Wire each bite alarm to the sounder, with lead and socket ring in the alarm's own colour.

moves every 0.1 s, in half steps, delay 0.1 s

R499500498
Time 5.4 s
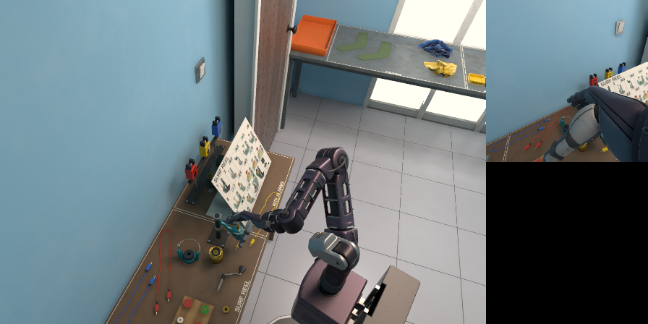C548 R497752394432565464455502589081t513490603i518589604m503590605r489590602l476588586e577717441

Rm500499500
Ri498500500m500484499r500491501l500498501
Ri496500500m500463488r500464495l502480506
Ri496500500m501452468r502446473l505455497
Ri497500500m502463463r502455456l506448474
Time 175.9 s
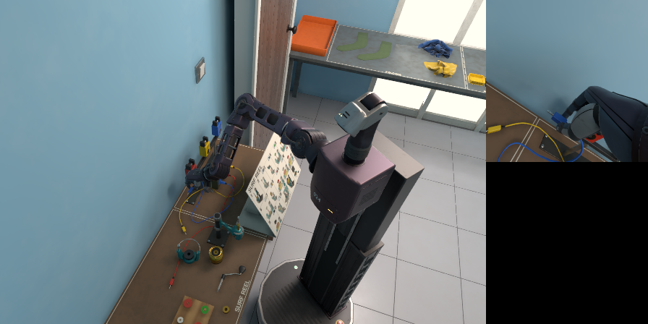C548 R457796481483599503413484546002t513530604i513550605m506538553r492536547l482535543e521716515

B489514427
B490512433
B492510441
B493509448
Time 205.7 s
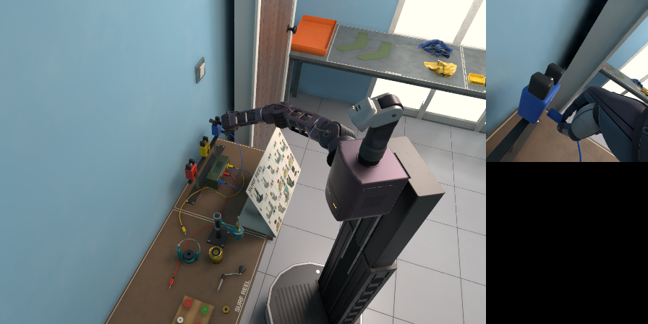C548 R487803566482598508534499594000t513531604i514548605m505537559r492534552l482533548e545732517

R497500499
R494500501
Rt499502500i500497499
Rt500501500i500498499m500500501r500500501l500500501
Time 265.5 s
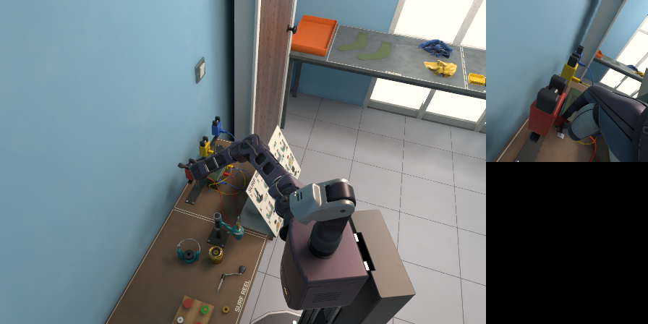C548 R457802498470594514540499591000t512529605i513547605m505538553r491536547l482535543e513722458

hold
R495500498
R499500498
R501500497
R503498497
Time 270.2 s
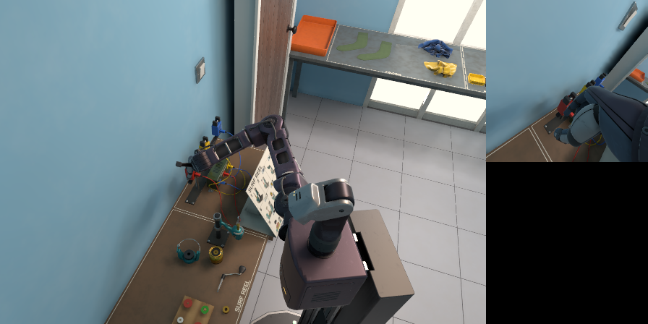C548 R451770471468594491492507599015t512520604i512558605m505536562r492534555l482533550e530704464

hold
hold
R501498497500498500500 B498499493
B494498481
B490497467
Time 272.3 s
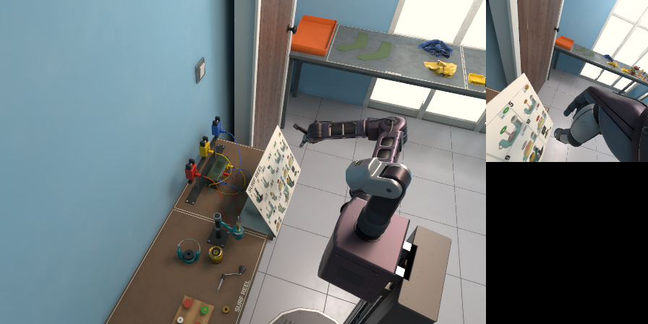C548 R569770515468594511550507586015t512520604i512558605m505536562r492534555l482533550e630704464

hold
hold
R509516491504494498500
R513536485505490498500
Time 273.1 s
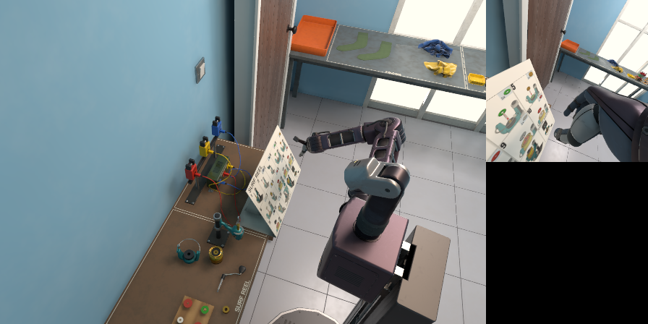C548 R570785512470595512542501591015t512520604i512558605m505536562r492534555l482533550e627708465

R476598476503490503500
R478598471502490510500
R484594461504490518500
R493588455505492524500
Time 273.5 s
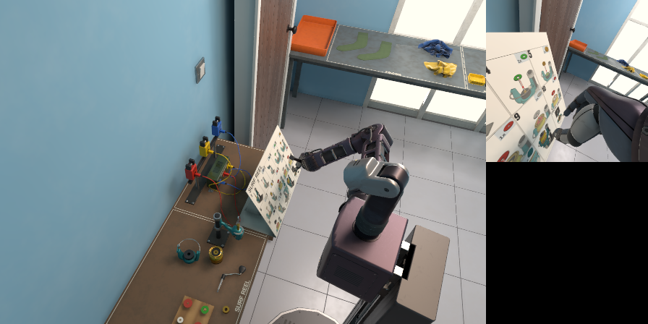C548 R565806506463592512535502594015t512520604i512558605m505536562r492534555l482533550e620719467

R499570459506494522500
R498550466503496516500
R496540471504498514500e510546482
R496542471506500513500e526564466
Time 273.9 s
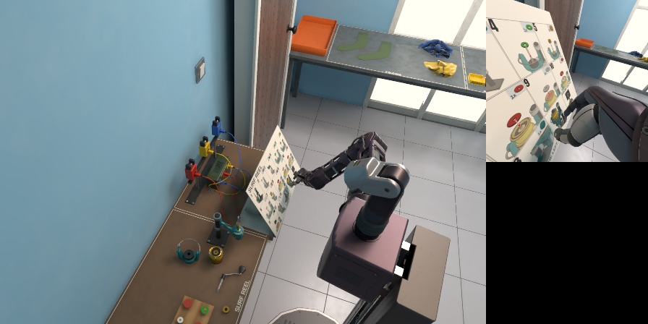C548 R564818499451586513531504595015t512520604i512558605m505536562r492534555l482533550e619728465

R502548471508504514500e535582451
R502544471511506515500e529580447
R502534475509508511500e523568450
R503522483508508507500e517550459
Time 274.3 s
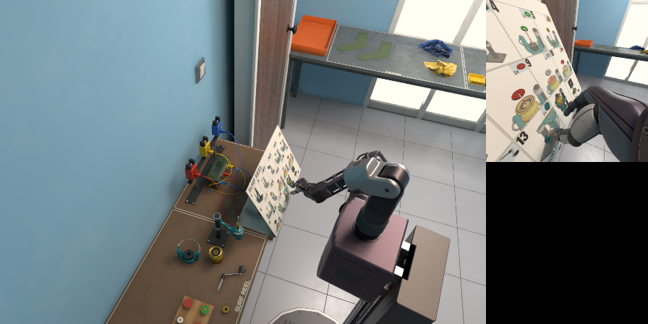C548 R564827493443580520535501594015t512520604i512558605m505536562r492534555l482533550e625743455

R502512490e511528475
Re505512487
hold
hold
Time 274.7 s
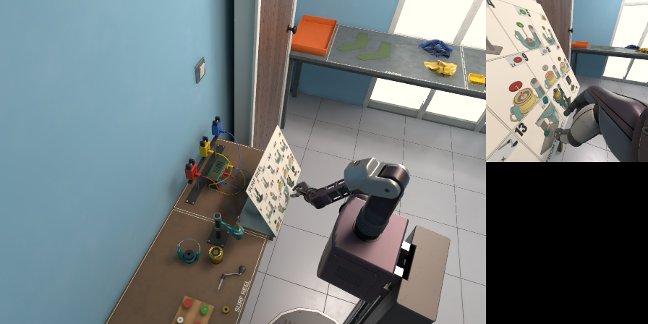C548 R565828492443579522536500593015t512520604i512558605m505536562r492534555l482533550e627747451

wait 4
R497498499
hold
hold
hold
R490500502
R480500505
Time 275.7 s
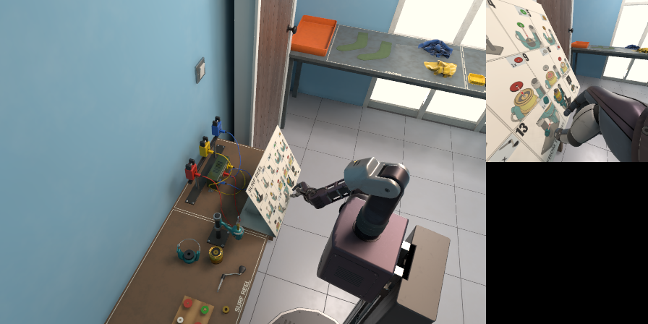C548 R563828493443579522536500593015t512520604i512558605m505536562r492534555l482533550e626747451

R473500508e491522489
R467500511e490528483
R464502512e485532482
R457500513e477532484
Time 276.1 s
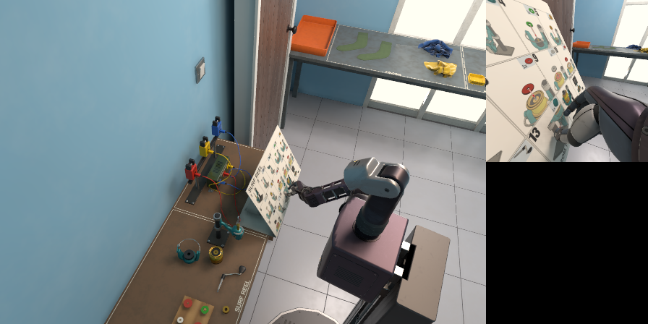C548 R557829495443579522536500593015t512520604i512558605m505536562r492534555l482533550e624753449

R456500514e472532487
R452502515
R452502515
R452502515
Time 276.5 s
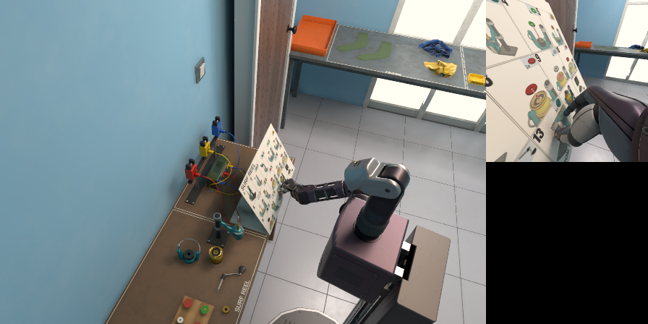C548 R548829498443579522536500593014t512521604i512558605m505536562r492534555l482533550e617758447

R452502515
R452502515t501500501i500500501
R454502515
R457504513
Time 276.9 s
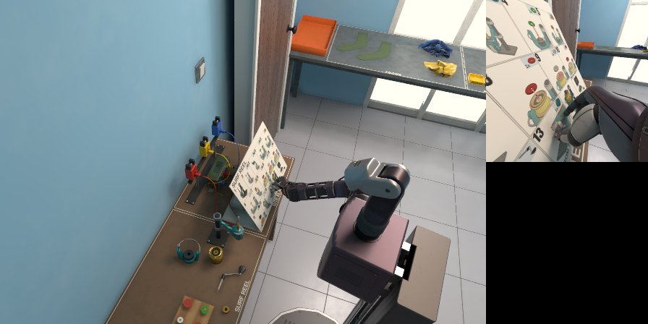C548 R539829502443579522536500593014t512521605i512558606m505536562r492534555l482533550e609761447

R462504513
R467502511t501499500
R471502509t501498500
R477502506
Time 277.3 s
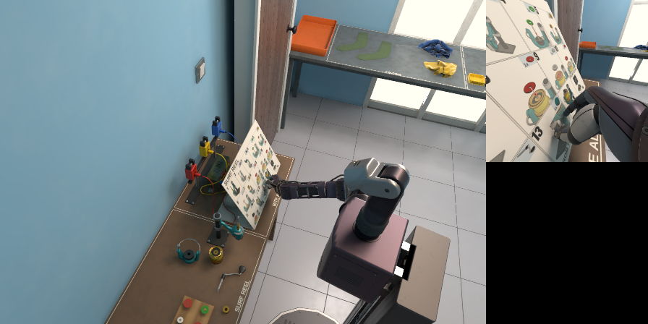C548 R532829504443579522536500593014t513521605i512558606m505536562r492534555l482533550e602763447

R482500504i500500499e480498505
R484500503
R492500502500502500500
hold
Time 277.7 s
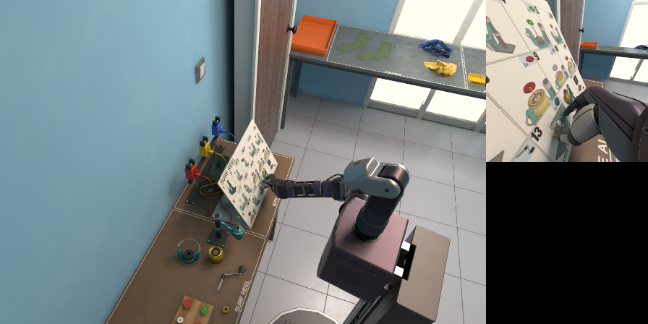C548 R529829505443579522536500593015t513520605i513558605m505537562r492534555l482533550e599763447

hold
hold
Rt500500499
hold
R502500499
Rt499500500
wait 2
R516490491t500487500i500513500
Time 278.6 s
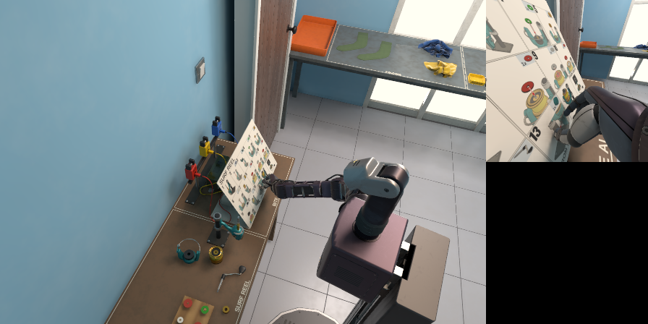C548 R530830505443579522536500593015t513520604i513558605m505537562r492534555l482533550e599763447

R533478485t500483500i500517500
R543464483
R544450482i500508500
R542438481t500497500
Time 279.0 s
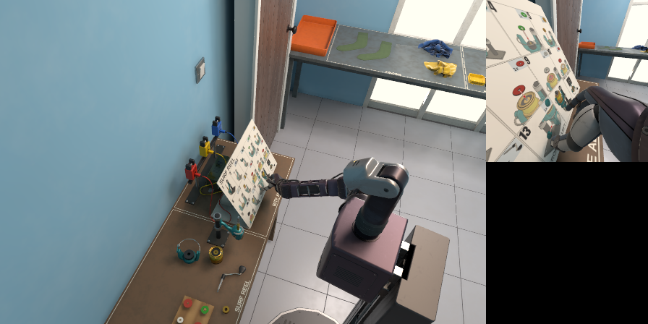C548 R536824503443579522537500593038t512505604i512574605m505537562r492534555l482533550e610758449

R536434483e558448526
R529438487e547446527
R525442488e539448522
R522450490e532456516
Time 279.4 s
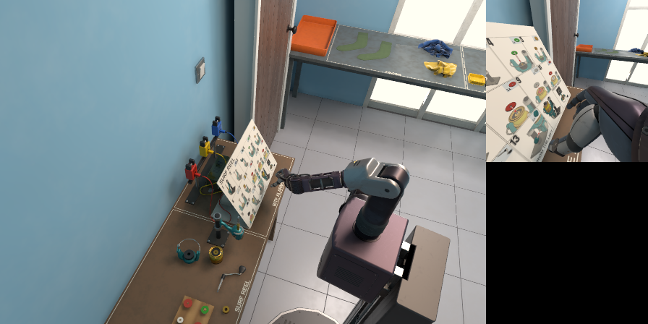C548 R545810499443579522537500593041t512503604i512576605m505537562r492534555l482533550e621748454

R518458492e526460514
R515468493e518468511
R511474495e513472509
R505486496
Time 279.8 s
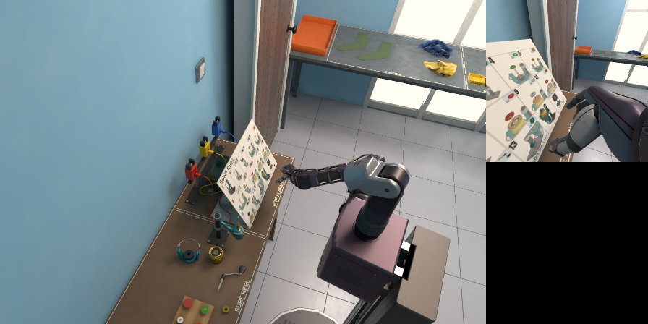C548 R548803498443579522537500593041t512503604i512576605m505537562r492534555l482533550e625741456

hold
R499500498
hold
hold
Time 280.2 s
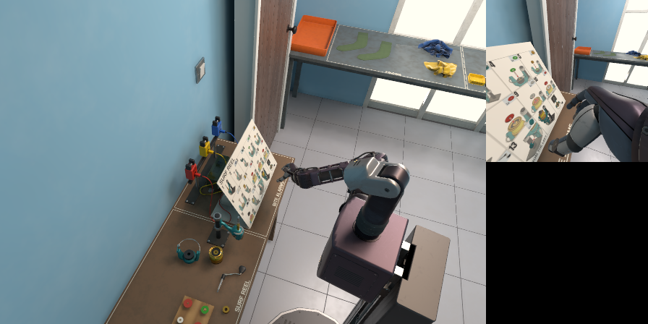C548 R548802498443579522537500593041t512503604i512576605m505537562r492534555l482533550e625740457

hold
hold
hold
hold
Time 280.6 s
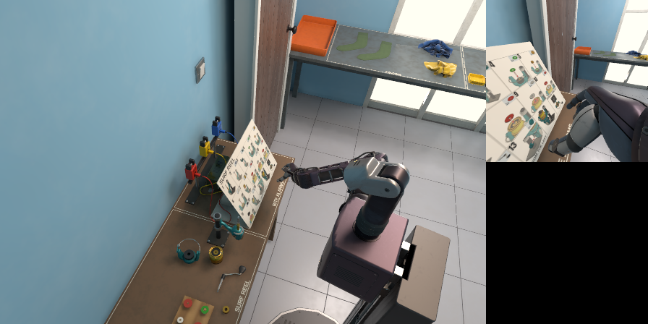C548 R548802498443579522536500593041t512503604i512576605m505537562r492534555l482533550e625740457

hold
hold
hold
hold
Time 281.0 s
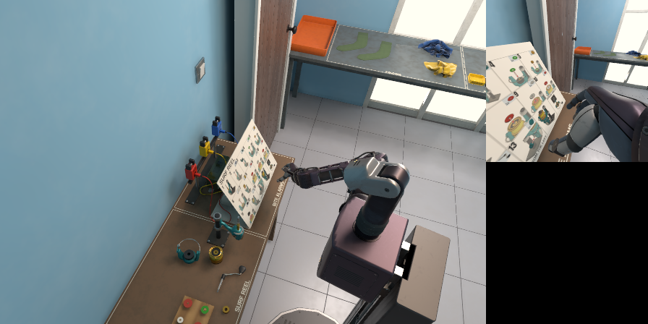C548 R548802498443579522536500593041t512503604i512576605m505537562r492534555l482533550e625740457

done
